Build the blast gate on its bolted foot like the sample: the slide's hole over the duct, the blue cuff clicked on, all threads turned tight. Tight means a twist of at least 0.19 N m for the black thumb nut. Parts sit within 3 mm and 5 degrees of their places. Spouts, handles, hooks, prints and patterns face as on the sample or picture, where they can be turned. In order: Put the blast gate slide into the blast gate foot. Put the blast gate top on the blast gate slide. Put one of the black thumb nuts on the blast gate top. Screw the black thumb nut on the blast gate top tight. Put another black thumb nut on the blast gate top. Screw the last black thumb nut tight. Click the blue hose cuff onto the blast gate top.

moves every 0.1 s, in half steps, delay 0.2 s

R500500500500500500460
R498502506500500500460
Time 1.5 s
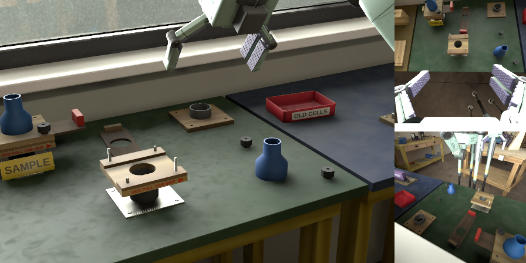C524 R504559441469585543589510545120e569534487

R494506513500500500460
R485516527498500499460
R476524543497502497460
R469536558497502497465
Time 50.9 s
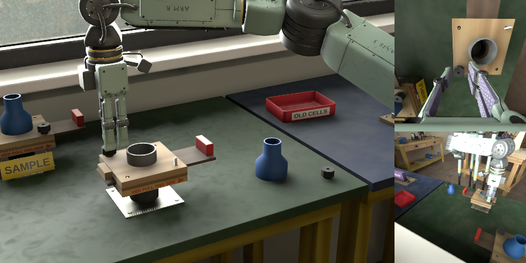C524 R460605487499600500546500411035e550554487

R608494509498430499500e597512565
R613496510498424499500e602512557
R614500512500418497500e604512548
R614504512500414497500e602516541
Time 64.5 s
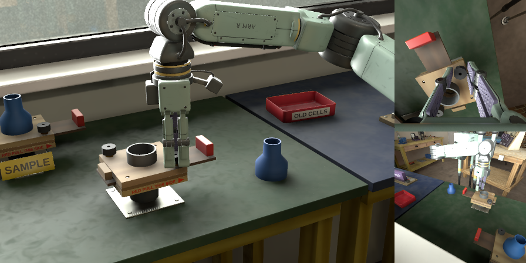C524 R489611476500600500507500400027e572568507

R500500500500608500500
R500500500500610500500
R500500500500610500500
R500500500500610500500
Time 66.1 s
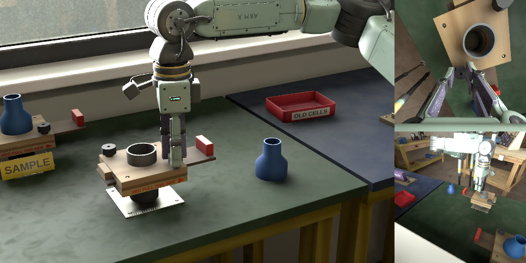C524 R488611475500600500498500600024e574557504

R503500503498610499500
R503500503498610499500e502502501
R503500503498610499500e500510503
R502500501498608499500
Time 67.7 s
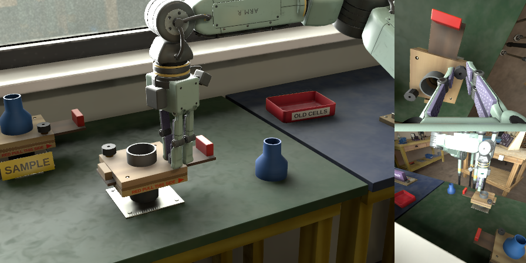C524 R488611476500600500568500427025e575551502

R500500500500406500500
R500500500500394500500
R500500500500394500500
R500500500500390500500e494534510
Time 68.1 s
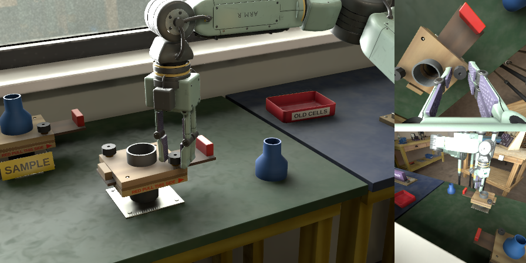C524 R489611476500600500596500472034e575555503

R500500500500392500500
R500500500500392500500
R500500500500390500500
R500500500500390500500
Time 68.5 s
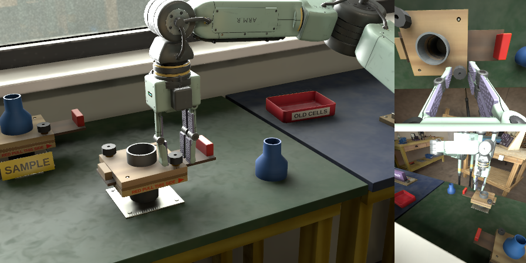C524 R489611476500600500586500551034e573561505

R498500499500390500500
R498500499500394500500
R500500500500392500500e500500500
R500500500500392500500
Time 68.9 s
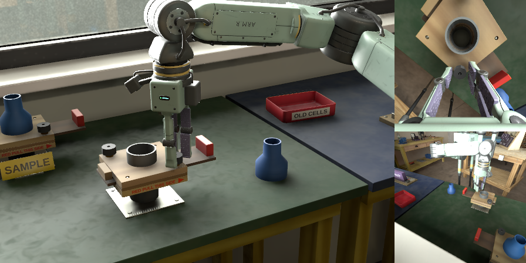C524 R488611476500600500520500598034e572566506

R500500500500390500500
R500502500500392500500e499506502
R502500501500392500500e504486498
R503500500500392500500
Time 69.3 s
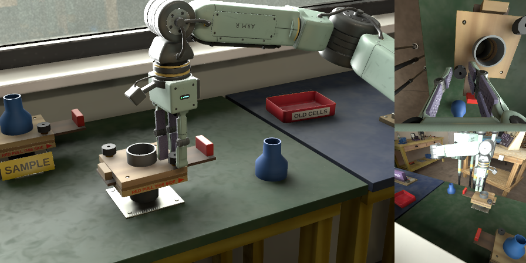C524 R488611476500600500441500581034e572568506

R500500500500392500500
R498500499498392499500e498498499
R498500499498392499500e503486497
R500500500500392500500
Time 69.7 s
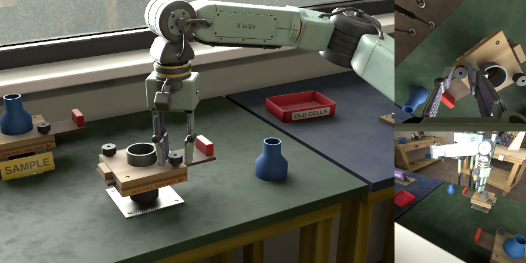C524 R489611476500600500401500511034e572568507

R502500501500392500500
R500500500499392502500e503494500
R500500500499392502500
R500498500500392500500
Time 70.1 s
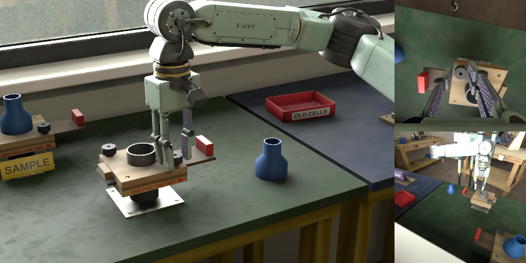C524 R489611476500600500425500434034e572568506

R500502500500396500500
R500502500500418500500
R500500500500448500481
R498498499500484500500
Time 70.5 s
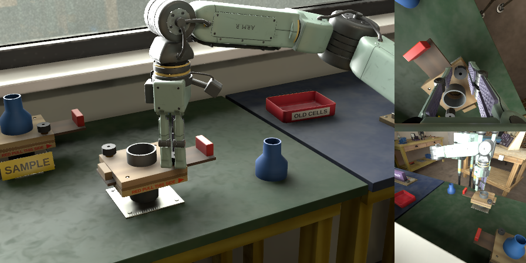C524 R489611476500600499493499400034e572569507

R500500500500518500500
R500500500500560500500
R501500498500594500500
R500500500500606500500
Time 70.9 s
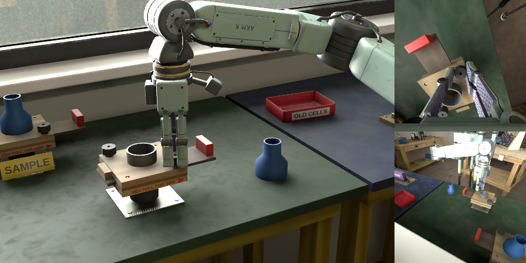C524 R489611476500600500495500400025e571570507

R500500500500610500500
R500500500500612500500
R500500500501608498500
R500500500501610498500
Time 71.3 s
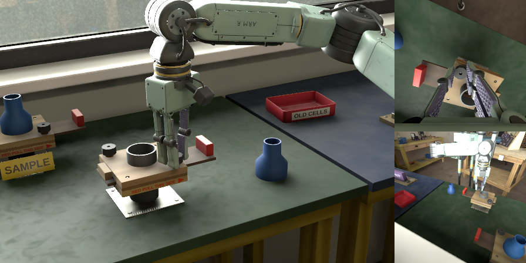C524 R489611476500600500424499435024e573566506

R500500500500608500500
R500500500500608500500e505468491
R499500502501608498500
R499500502500608497500e500486494
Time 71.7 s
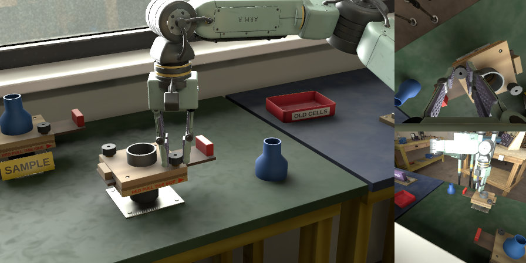C524 R489611476499600500401499512024e574560505

R499500502498610499500e498500499
R499500502498610499500e498500499
R500500503498610499500e497510503
R500502503498610499500
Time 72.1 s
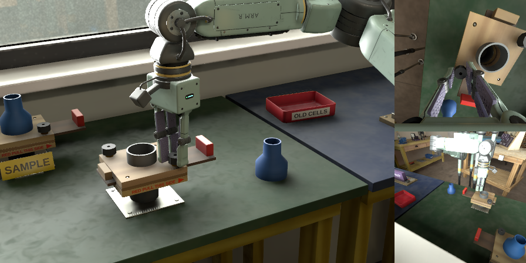C524 R489611475499600500442499581024e575556504

R500502503498610499500e497504500
R500502503498610499500e497510503
R500502503498608499500
R500502503498610499500e500506503
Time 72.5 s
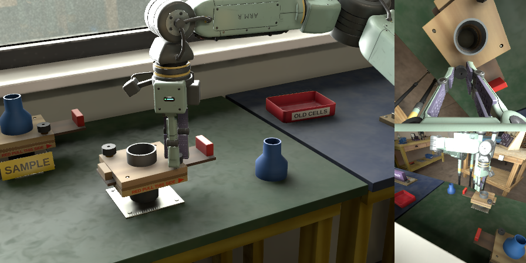C524 R488611475500600500521500598024e574556504

R502502501498610499500e500508503
R503502503498610499500e503498500
R503502503500610500500e502508504
R503502503500610500500
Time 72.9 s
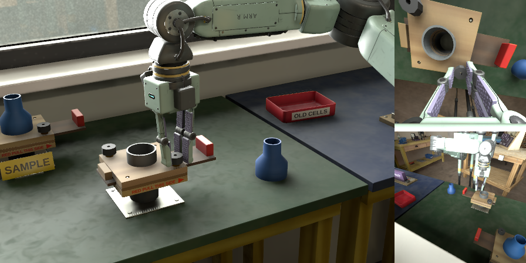C524 R488611475500600500586500551024e574556504

R502502501500610500500e502502501
R502502501500610500500e502508504
R503502500500604500500
R503502500500584500500
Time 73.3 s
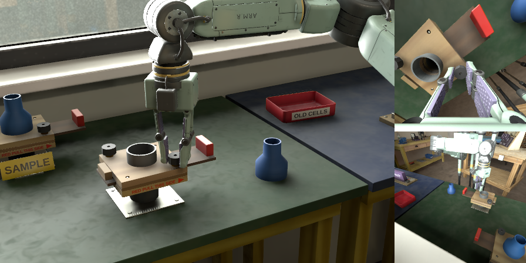C524 R488611476500600500595500470024e574556504

R503502500500552500500
R503502500500526500500
R503502500500508500500
hold
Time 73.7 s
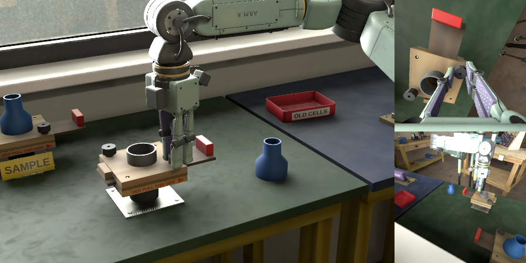C524 R488611476500600500567500425024e575554503

hold
R503500500500488500510
R503500500500470500500
R502500501500438500500
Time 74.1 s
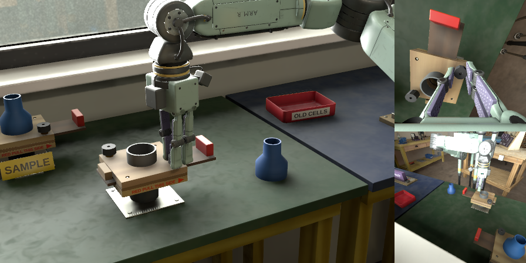C524 R488611476500600500566500425024e575554503

R500500500500406500500
R498500499500394500500e494534510
R498500499499394502500
R500500500500392500500
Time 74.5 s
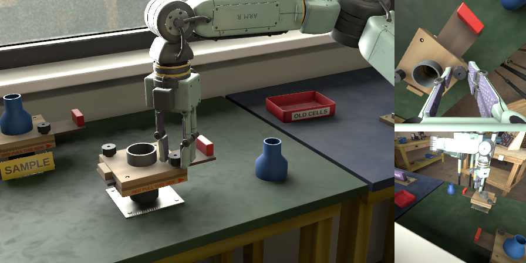C524 R489611476500600500595500470034e574557504

R500500500500390500500
R500500500500390500500
R500502500500390500500
R500500500500392500500
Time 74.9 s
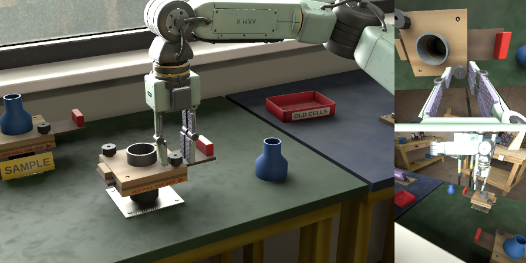C524 R489611476500600500587500550034e573563506

R500500500500392500500
R500500500500390500500e498498499
R500500500500390500500
R500500500499394502500
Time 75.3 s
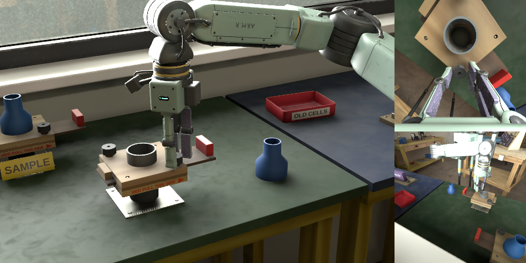C524 R489611476500600500521500598034e572567506

R500500500499390502500e502500501
R500500500500392500500e504486498
R501500498500392500500
R500500500500390500500
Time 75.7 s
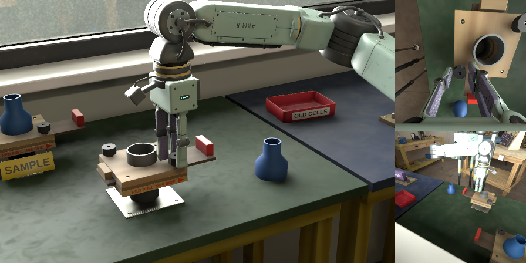C524 R489611476500600500443500582034e572567506

R500500500500392500500e501494498
R500500500500390500500
R500500500500392500500
R500500500500392500500e499506502
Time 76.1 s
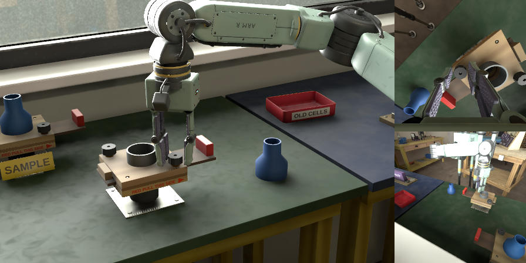C524 R489611476500600500401500513034e572567506

R500500500500392500500e504486498
R500500500500392500500
R500500500500392500500
R500500500500392500500
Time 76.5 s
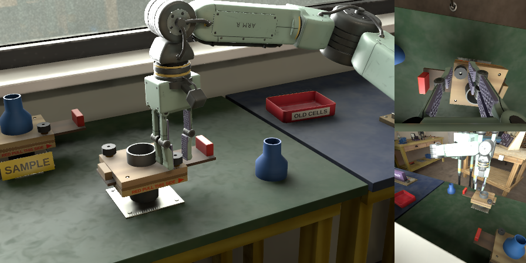C524 R489611476500600500423500436034e572567506

R500500500500396500500
R500500500500420500500
R500500500500450500481
R500500500500484500500
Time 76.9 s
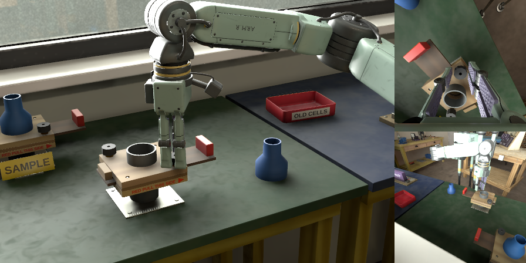C524 R489611476500600500491500400034e571570507

R500500500500518500500
R500500500500560500500e510460495
R500500500500594500500e515444492
R500500500500608500500
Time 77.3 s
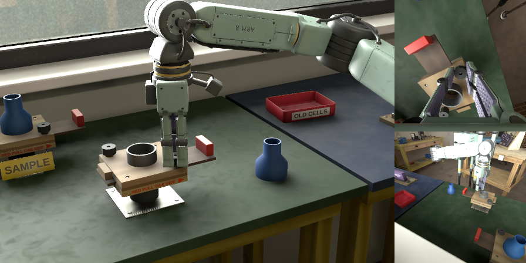C524 R489611476500600500493500400025e571571507

R500500500500606500500
R500500500500608500500e503486497
R500500500500608500500
R499500502500608500500
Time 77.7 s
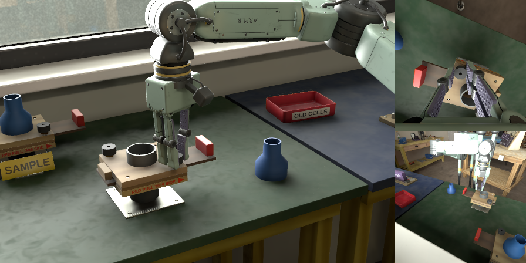C524 R489611476500600500423500436024e573562505

R499500502500608500500
R499500502500610500500
R500500503500610500500e501488496
R500500503500610500500e498498499
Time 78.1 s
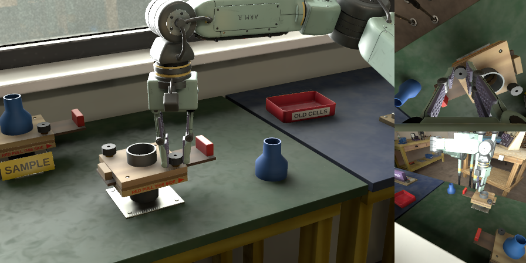C524 R489611475500600500401500512024e574557504

R500500503500610500500e497510503
R500500503498610499500
R500500503498608499500e500500500
R500500503498610499500e499506502
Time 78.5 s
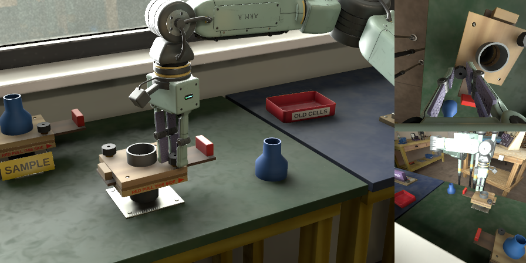C524 R488611475500600500442500582024e574557504

R500500503498608499500
R502500501498606499500e499506502
R503500503498608499500e497508503
R503500503498610499500e500498500
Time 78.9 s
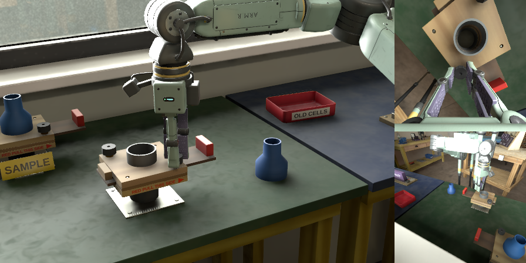C524 R488611475500600500521500598024e574555503

R503500503498608499500e500506503
R502500501498608499500
R503500500498608499500e500508503
R503502500500608500500e502510504
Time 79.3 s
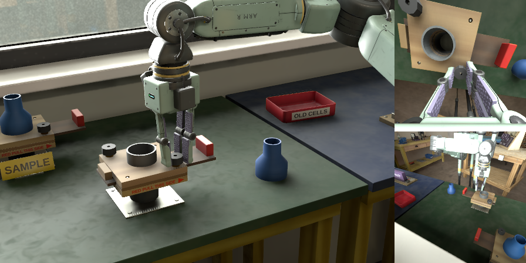C524 R488611476500600500586500550024e574556504

R503502500500606500500e503498500
R503502500500606500500e500506503
R503502500500604500500
R503502500500584500500
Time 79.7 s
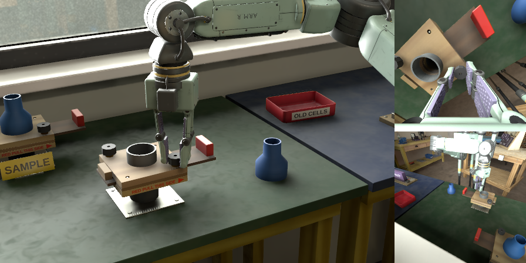C524 R488611476500600500596500472024e574556504

R503502500500556500500
R501502498498530499500
hold
hold
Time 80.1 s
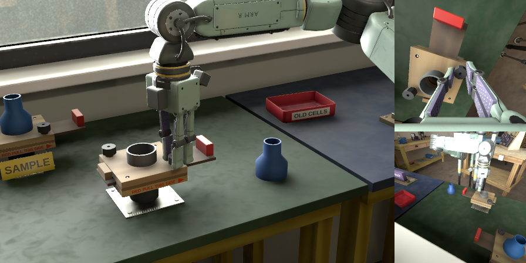C524 R488611476500600500569500427024e575554503

R503502500500504500511
hold
hold
hold
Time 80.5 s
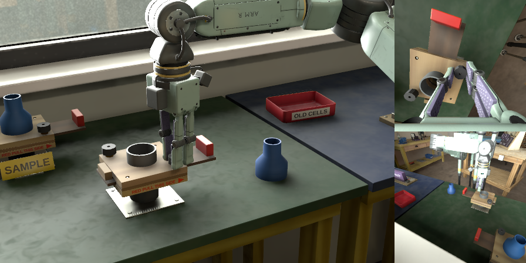C524 R489611476499600500567500426028e575554503

hold
hold
R498490499
R500478500
R510466504504494495500
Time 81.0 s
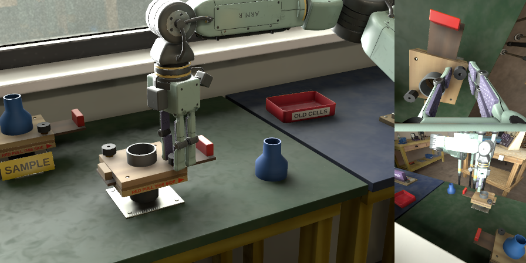C524 R489612476500600500566500425035e575554503

R522462508508490491500e502484494
R538470514512484486500e510482495
R553484522516478485519
R557492523519474482500
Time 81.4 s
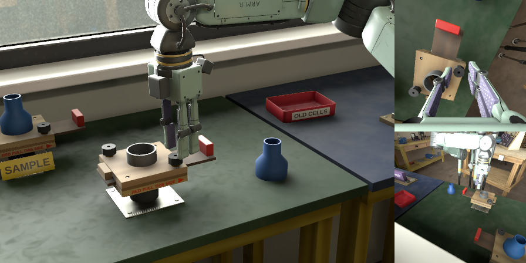C524 R491605476503600503569500428036e575551502

R555496522520474483500
R553500522522476484500
R551502520522476484500
R548502521522476487500e521486497
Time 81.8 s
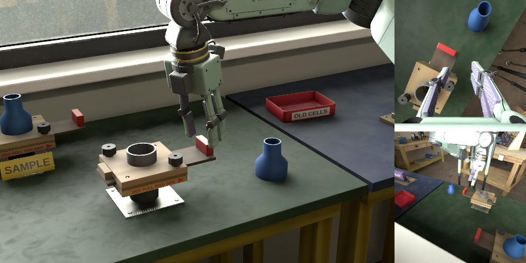C524 R503602481513598518581500442051e580546501

R547504519522476487500e520500507
R548504521523476488500e521510513
R547504519525476490500e525502508
R547506519523476491500e531490501
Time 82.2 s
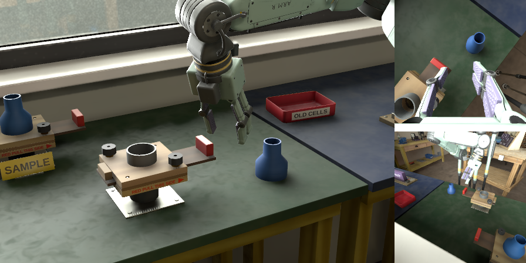C524 R514603486517591537591500458055e585543501

R547508522523476491500e534486498
R550510525525476493500e543486500
R550512525525476495500e543504508
R547516522522478496500e541524520
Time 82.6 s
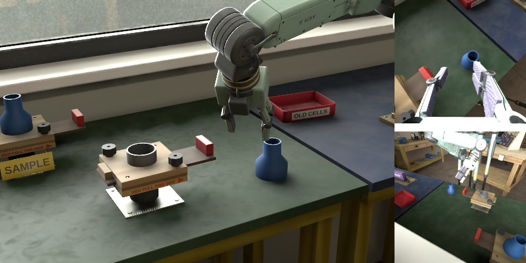C524 R524604491514581556597500476055e592542502

R541520523520482496500e537522516
R527518518514488499500
R513514509508492499500
hold
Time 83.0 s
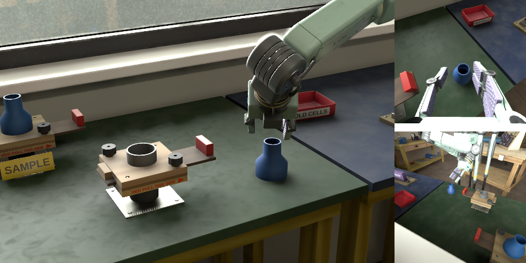C524 R535608496506570571600500492054e602545505

hold
hold
R500500500
R500502503
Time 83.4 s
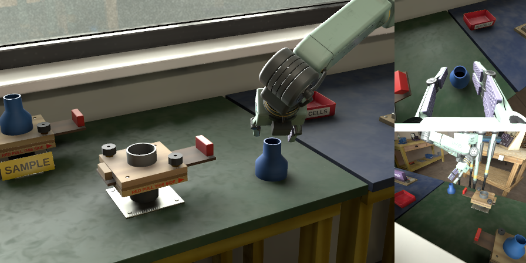C524 R536610497503567574600500496055e603545505

R500508506
R501516511
R500528516
R501536517
